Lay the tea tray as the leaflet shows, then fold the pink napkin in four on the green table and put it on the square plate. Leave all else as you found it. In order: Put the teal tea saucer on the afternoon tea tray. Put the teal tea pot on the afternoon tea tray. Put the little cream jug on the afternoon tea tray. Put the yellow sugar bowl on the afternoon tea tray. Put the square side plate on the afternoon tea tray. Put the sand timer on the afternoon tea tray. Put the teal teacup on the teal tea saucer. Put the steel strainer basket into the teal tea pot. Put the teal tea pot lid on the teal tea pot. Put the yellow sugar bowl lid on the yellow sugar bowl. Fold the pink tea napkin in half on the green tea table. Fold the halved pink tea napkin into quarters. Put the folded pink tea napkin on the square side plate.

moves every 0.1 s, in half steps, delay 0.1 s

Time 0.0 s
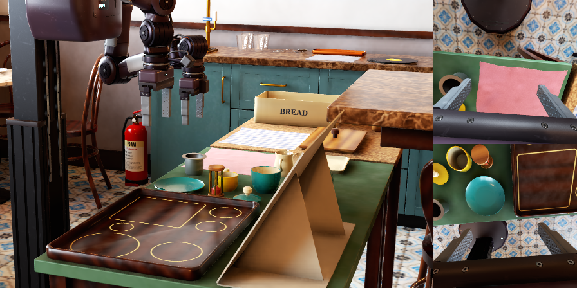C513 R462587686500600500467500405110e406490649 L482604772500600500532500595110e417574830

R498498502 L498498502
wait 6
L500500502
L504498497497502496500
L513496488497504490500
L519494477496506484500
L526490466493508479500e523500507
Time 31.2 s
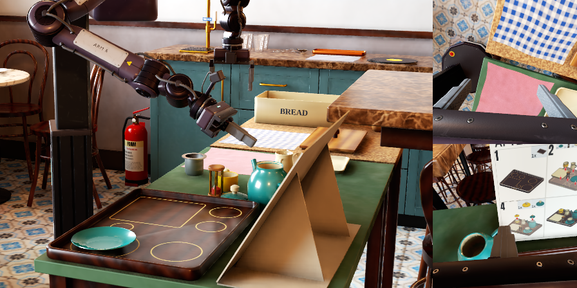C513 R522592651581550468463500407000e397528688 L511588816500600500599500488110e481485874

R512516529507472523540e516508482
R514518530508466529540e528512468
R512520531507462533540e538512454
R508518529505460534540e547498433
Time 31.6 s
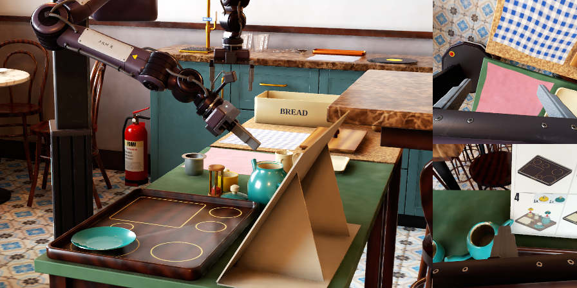C513 R524596657575565487484500401000e400530684 L511588816500600500599500488110e481485874

R506516527501460534540
R506516527499460534540
R506516529497462535540
R508514529496466531539
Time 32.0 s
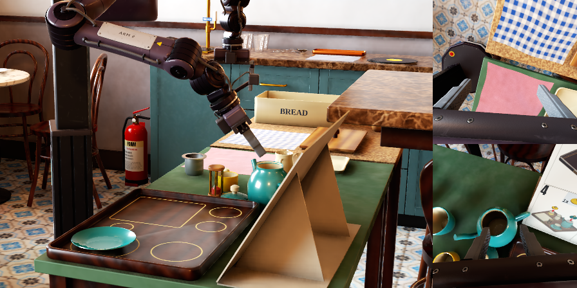C513 R526600663556583508515499401056e412527668 L511588816500600500599500488110e481485874

R507510523495472525500
R502506514496484515500
hold
hold
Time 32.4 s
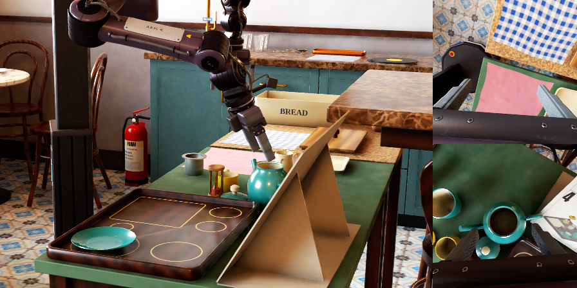C513 R528603666540591513531500405088e426524657 L512588816500600500599500488110e480485874

R496496503
hold
hold
hold
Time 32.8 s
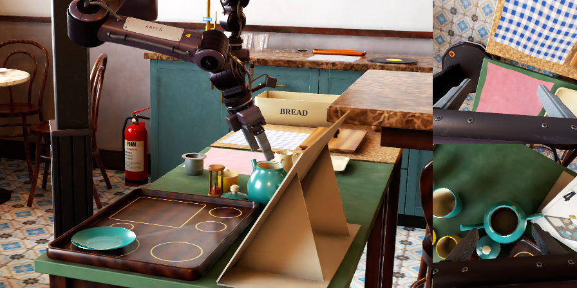C513 R528603666541590513531500405088e426524657 L511588816500600500599500488110e480485874

hold
R498496500
hold
hold
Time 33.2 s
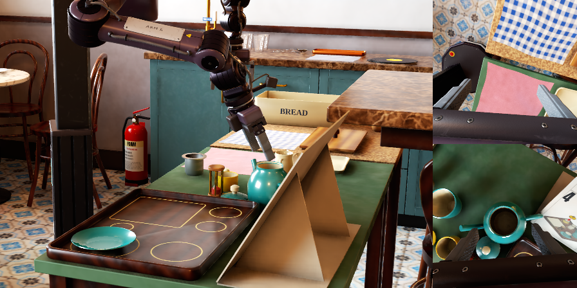C513 R528602666541590513531500405088e426524657 L511588816500600500599500488110e480485874

hold
Re508486487
Re514460470
Re521442461
Re525438460
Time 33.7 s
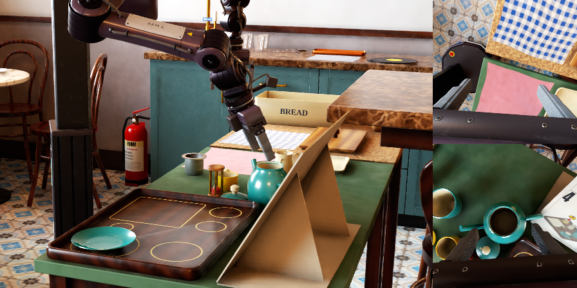C513 R528602666540591513531500405088e427520654 L511588816500600500599500488110e480485874

Re530442466
Re532442469
Re527454478
hold
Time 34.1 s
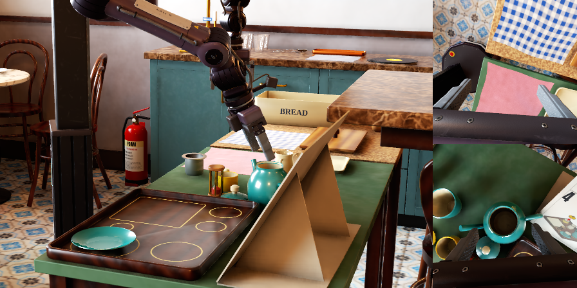C513 R528603666540591513531500405088e433506646 L511588816500600500599500488110e480485874

hold
hold
R504514503500496500500e514518502
R511528509500494500500e523532505
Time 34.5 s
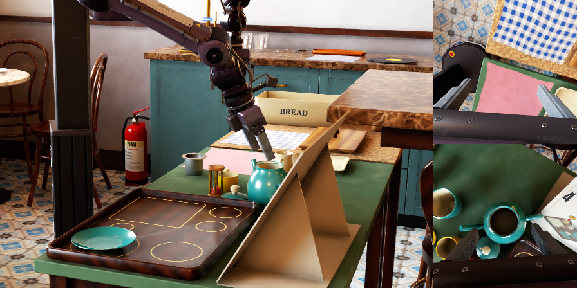C513 R528602666541590513531500405088e434504645 L511588816500600500599500488110e480485874

R515530508498496500500e519536508
R511528507e513536510
R507522507e511528509
R503514506
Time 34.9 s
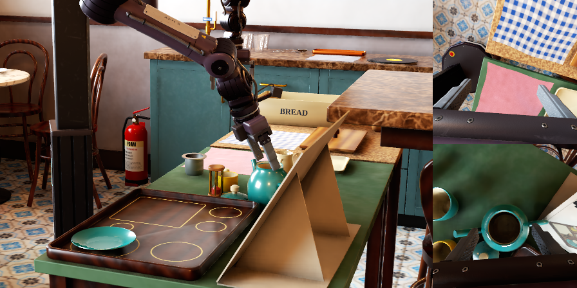C513 R531609668540591514534499406088e437511647 L512588816500600500599500488110e480485874

R500506502
hold
hold
R498496502500500500460
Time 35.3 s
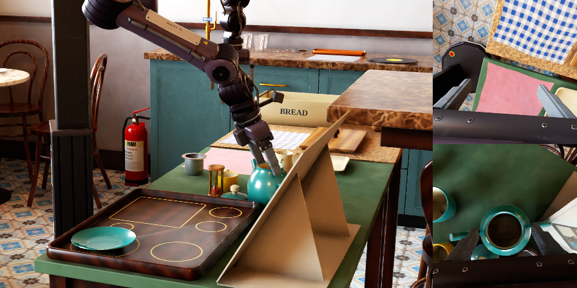C513 R532612668540591514534499406088e438513648 L511588816500600500599500488110e480485874

R498496502500500500460
R498498502500500500460
hold
hold
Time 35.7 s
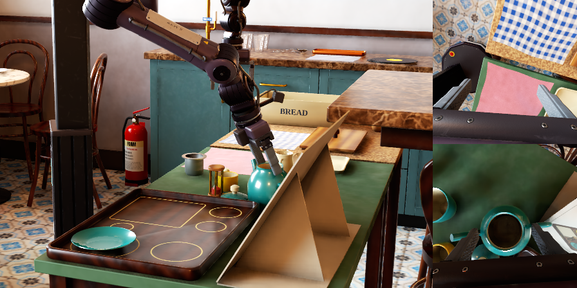C513 R532612668539591514534500406083e438513648 L511588816500600500599500488110e480485874

R496498501500500500460
R498498500500500500490
R498498500500500500490
R498498500500500500490
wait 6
R496480503e489508506
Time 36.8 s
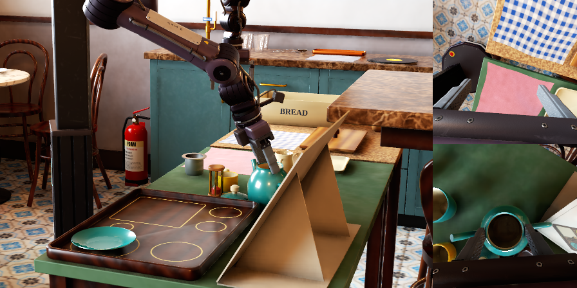C513 R532612668539591514534500406066e439513648 L511588816500600500599500488110e480485874

R496460501e475516511
R494434499e464526521
R485418494502504498500e456534530
R470422474500508498500e449540539
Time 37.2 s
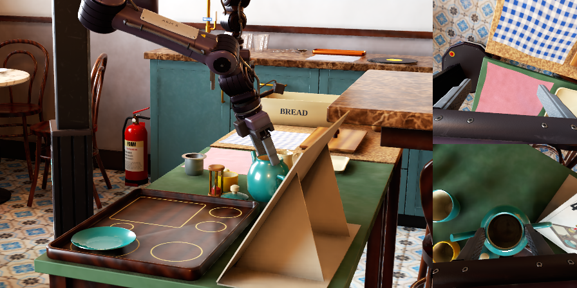C513 R532604668539591514534500406066e433517650 L512588816500600500599500488110e480485874

R457442453500512498500e450542545
R448470430500518498500e453528543
R442492413500522500500e459526542
R439506405500524500500e466518535
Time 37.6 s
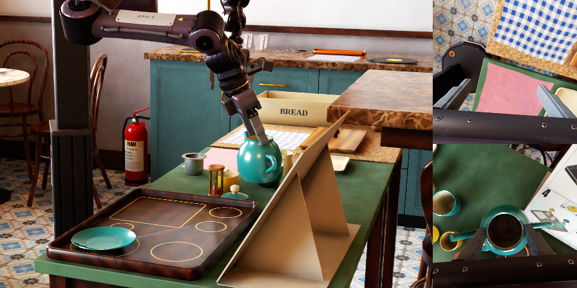C513 R524592658541591510525500403066e421524660 L511588816500600500599500488110e480485874

R441512407500524500500
R441512405500524500500
R441512407500526498500e487516522
R439514407498528498500e493520521
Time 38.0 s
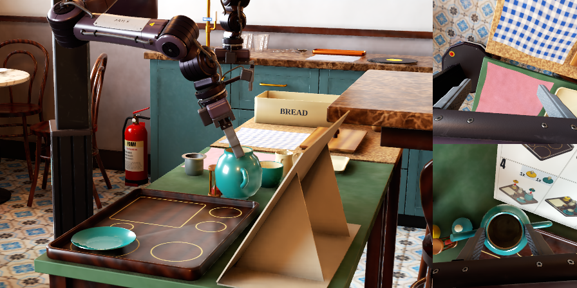C513 R511595636542591503507500400066e414526665 L511588816500600500599500488110e480485874

R439514409500526500500e497504506
R439512407500524500500
R441512407500524500500
R441512407498524500500
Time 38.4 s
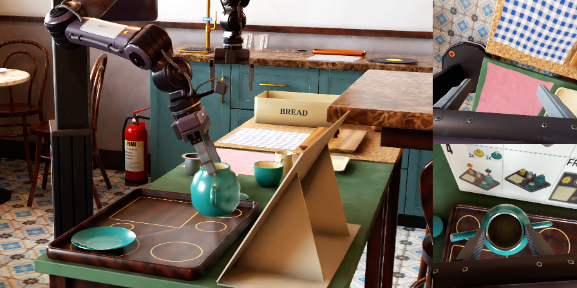C513 R498599615542591495487501401066e413527668 L511588816500600500599500488110e480485874

R442508411498522500500
R445506421498516500500
R454506431500512500500
R465512450500508500500
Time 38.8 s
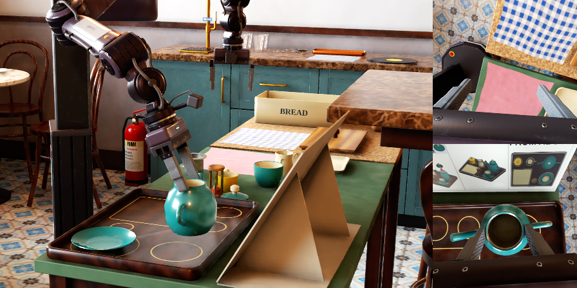C513 R485602595540591488472500404066e415524663 L511588816500600500599500488110e480485874

R475516467498504500500
R486518484
R493516495
R494514501
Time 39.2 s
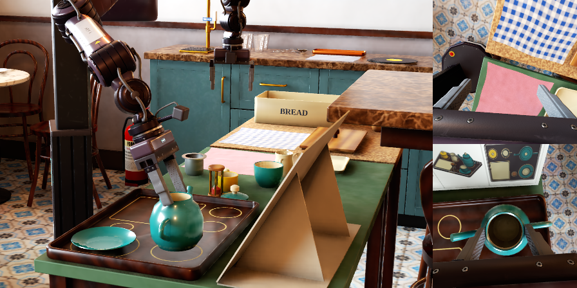C513 R480606586540591486468500405066e420523660 L512588816500600500599500488110e480485874

R498512502500502498511
R498506502
R496500503500500500500
hold
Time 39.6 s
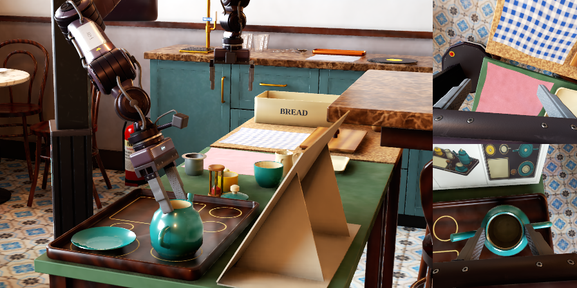C513 R480609586540590486467500406066e421524660 L511588816500600500599500488110e480485874

hold
hold
hold
hold
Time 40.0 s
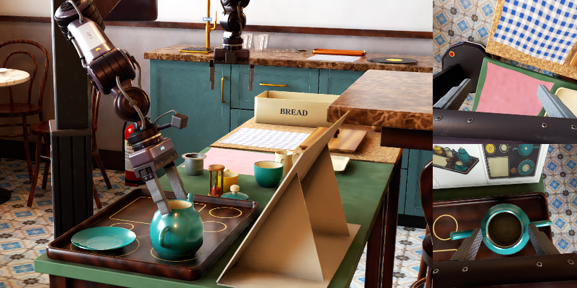C513 R480610586540591486467500405077e421524660 L511588816500600500599500488110e480485874

R491478505500498500500
R486458514500496500500e477496509
R489452538500490502500e468500518
R503456564501486504500
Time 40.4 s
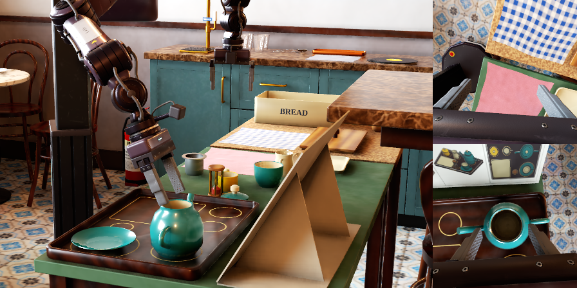C513 R478604588540591487470500405077e418523661 L512588816500600500599500488110e480485874

R519468584501480506500
R533484596503476506500
R542494599503474506500
R544502599503474506500
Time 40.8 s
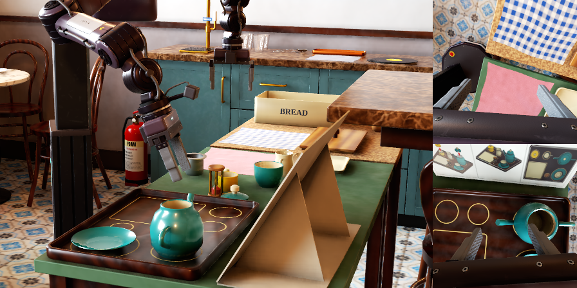C513 R484598608537593494485499401077e411524667 L511588817500600500599500488110e480485874

R544504599501472508500
R542506599501468508500
R542506599501468508500
R543508597499468508500
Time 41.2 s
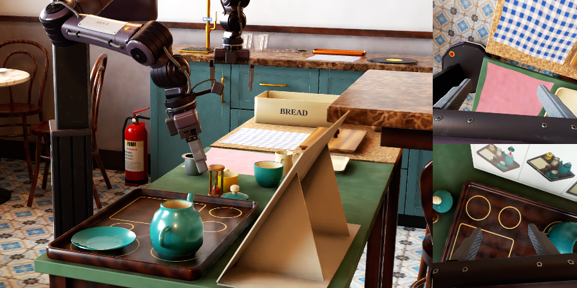C513 R494600630531595502508500400077e410526669 L511588816500600500599500488110e480485874

R545510597499466508500
R543510597499466508500
R543510595497466508500
R543510595497466506500e551490461
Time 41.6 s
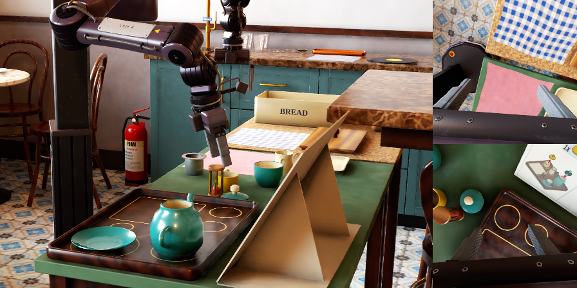C513 R504603651524597508533500406077e416528666 L512588816500600500599500488110e480485874

R543510597497464508500e561486456
R543510597497464508500e579486455
R543510595497466506500e591482455
R543510595495466507500e606480460
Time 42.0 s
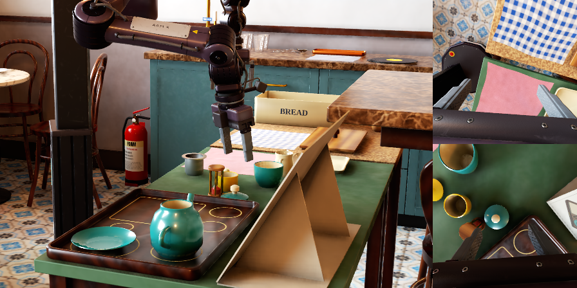C513 R514605672515598510558500418077e429525657 L511588816500600500599500488110e480484874

R543508593495466507500e615482470
R540508589495468505500e612498493
R540508587495470505500e606510508
R537506582497472504500e597528527
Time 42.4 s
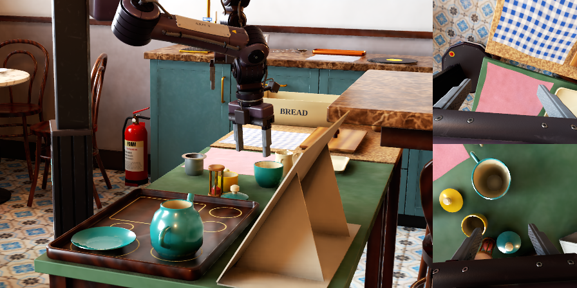C513 R524608693507599508577500436077e453523651 L512588816500600500599500488110e480484874

R537508582495472505500e583548549
R541510591494472503500e591544560
R545508597494472503500e599526563
R547506597494472503500e600516569
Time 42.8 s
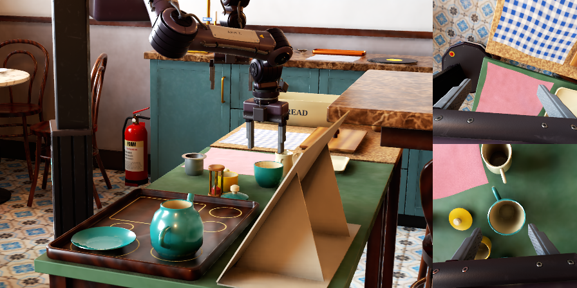C513 R534611712503600505588500453077e473530660 L511588816500600500599500488110e480485874

R547506595494474503500e596506572
R543508591494478501500e591496575
R537506578496482501500e574490567
R526502557498488500500e554490553
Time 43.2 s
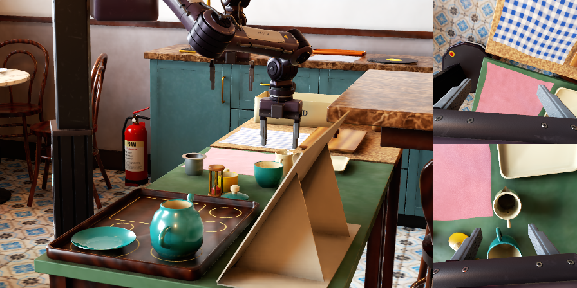C513 R544613732500600501596500471077e494532675 L512588816500600500599500488110e480485874

R515500534e533492534
R504500514500498498500
hold
hold
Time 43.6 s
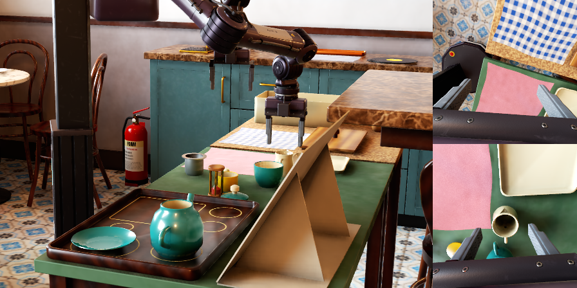C513 R548614738500600500597500475077e502530682 L511588817500600500599500488110e480484874

hold
hold
R498498500
hold
R496498499
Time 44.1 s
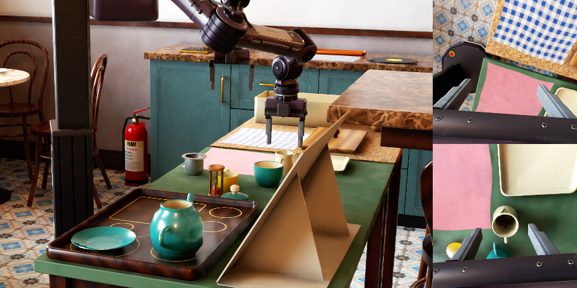C513 R548614738500600500597500475077e502530682 L512588816500600500599500488110e480485874

hold
hold
hold
Re511490505
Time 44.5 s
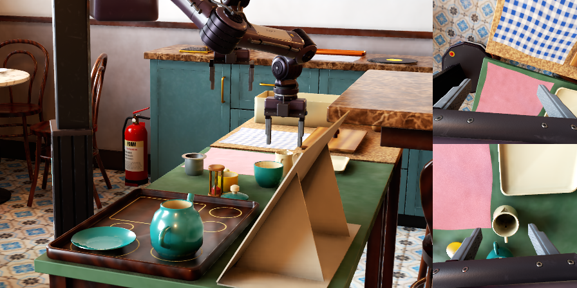C513 R547614738500600500597500475077e501530682 L511588816500600500599500488110e480485874

R498498502e520476499
Re526466499
Re528462498
Re526462500
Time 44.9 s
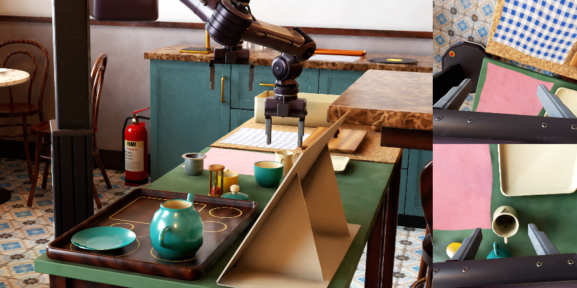C513 R547614738500600500597500475077e505525681 L511588816500600500599500488110e480484874

Re525464503
Re525464507
Re525464509
Re526462511
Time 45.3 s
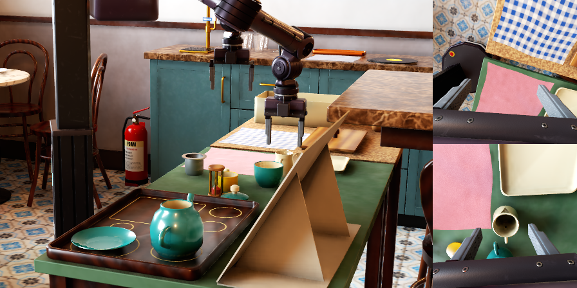C513 R547614738500600500597500475077e510517681 L511588816500600500599500488110e480484874

Re524464511
Re522464513
R496498501e522464517
Re521464517
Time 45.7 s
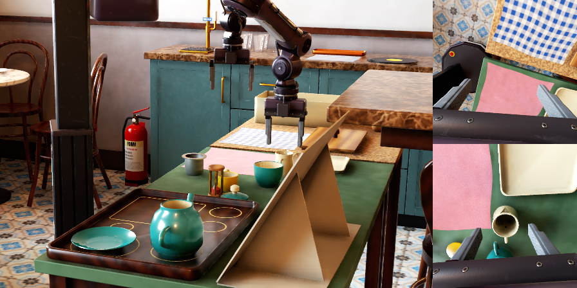C513 R548614738500600500597500475077e515508682 L511588816500600500599500488110e480485874

Re516472516
R498498500
hold
hold
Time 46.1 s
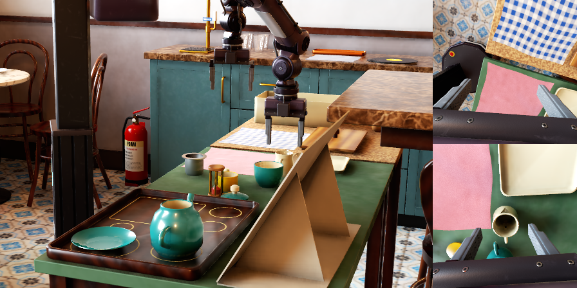C513 R548614738500600500597500475077e518502684 L511588817500600500599500488110e480485874

R498516498500504500500
R498536498500508500500
R500542498500508500500
R500540500500506500500
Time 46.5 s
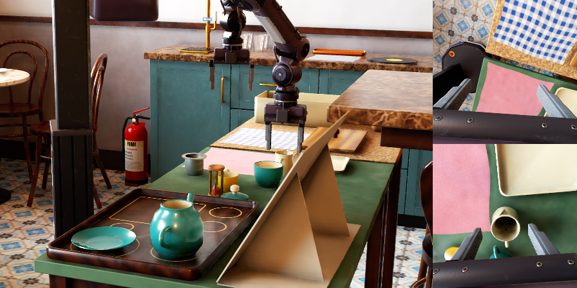C513 R548619738500600500596500471077e517505685 L511588816500600500599500488110e480485874

R498536500
R496528499
R498520500
R498516500
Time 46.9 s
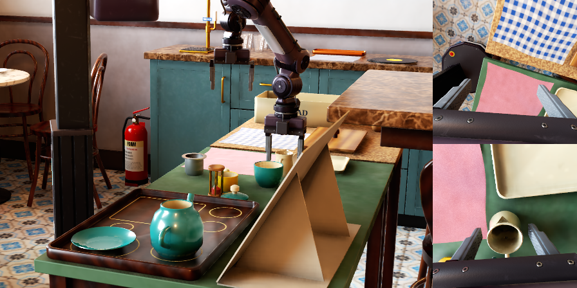C513 R548627737500600500595500469077e517509688 L512588816500600500599500488110e480485874

R498508500e504502514
hold
hold
R496498501500500500460
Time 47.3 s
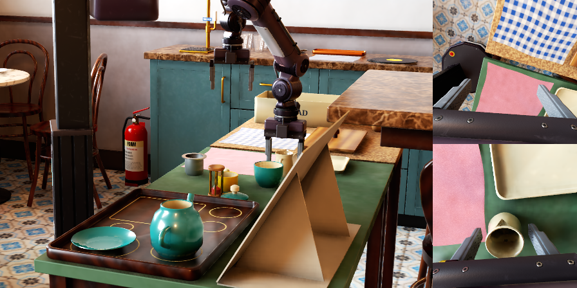C513 R548629737500600500595500469077e517510690 L511588816500600500599500488110e480484874

R498498500500500500460
R498498500500500500460
hold
R498498500500500500460
R498498500500500500490
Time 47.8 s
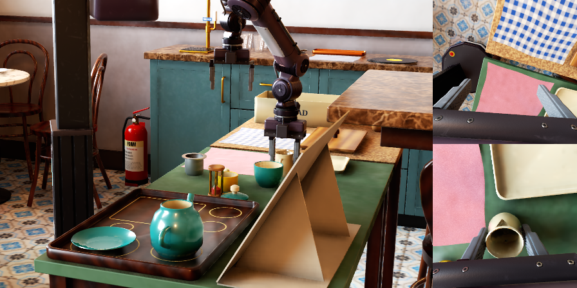C513 R548629738500600500595500469054e517510690 L511588816500600500599500488110e480484874

R498498500500500500490
R498498500500500500490
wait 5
R498482498
R497462496
R500444486
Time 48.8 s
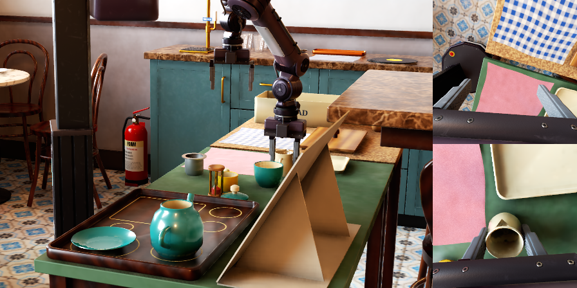C513 R548627737499600500595501469054e517509689 L512588816500600500599500488110e480484874

R500434468
R500436443
R498444422
R492458408e465464434
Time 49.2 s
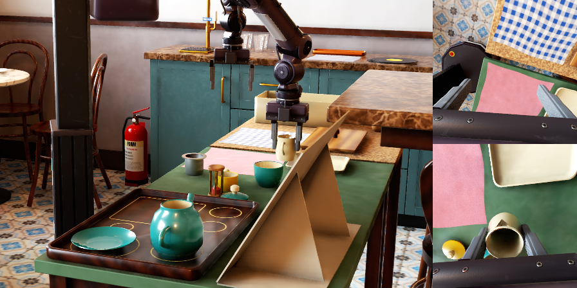C513 R548614730500600500595500469054e515502679 L511588817500600500599500488110e480484874

R481474404e459468437
R469486403
R461494406
R457500407500502500500
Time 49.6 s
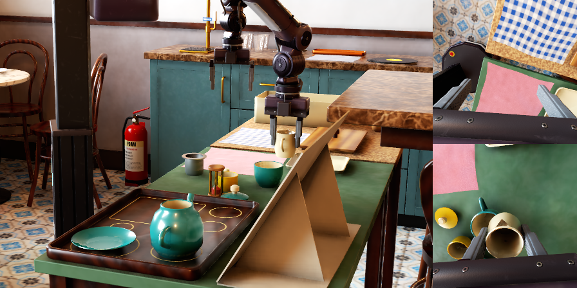C513 R544608709499600500595501469054e505495663 L512588816500600500599500488110e480485874

R452504410
R450506410
R450506410
R450504412
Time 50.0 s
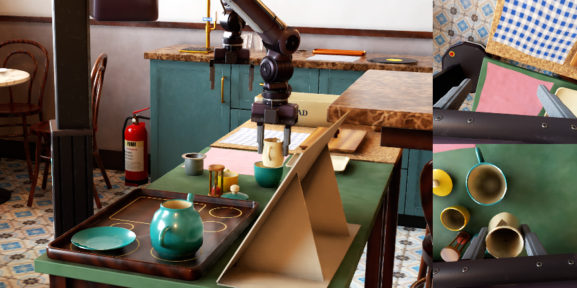C513 R534609688499600500595501468054e490492651 L511588816500600500599500488110e480485874

R450504410
R450506410498502498500
R448510410
R448512412
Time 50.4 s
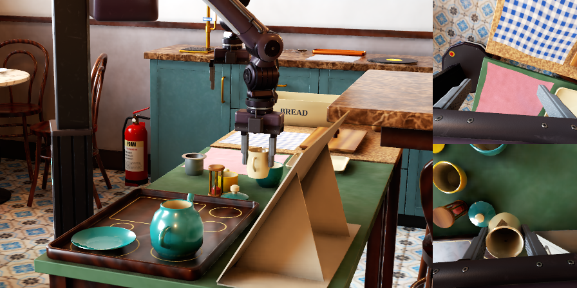C513 R523611668500600500595500468054e475489644 L511588816500600500599500488110e480485874

R448512414
R448514414
R446516414
R444514415e479496493
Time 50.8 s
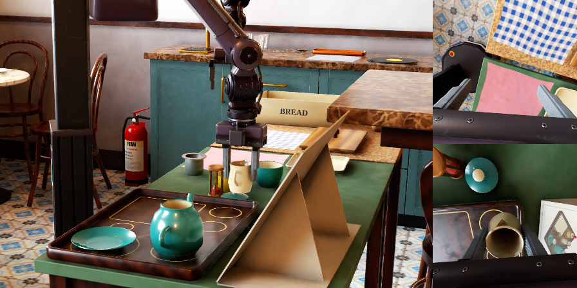C513 R512614648500600500595500468054e466485642 L511588816500600500599500488110e480485874

R447514418
R454514431
R462516445
R473520461
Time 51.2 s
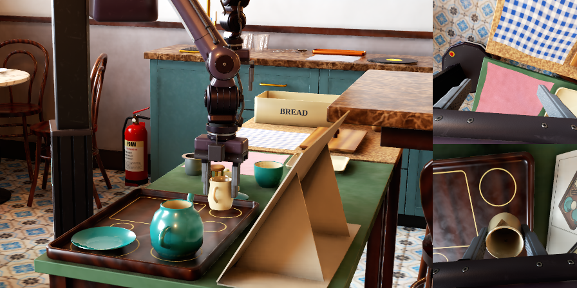C513 R501618630500600500595500468054e462484641 L511588816500600500599500488110e480485874

R483524476
R490522487
R494518497
R496514501
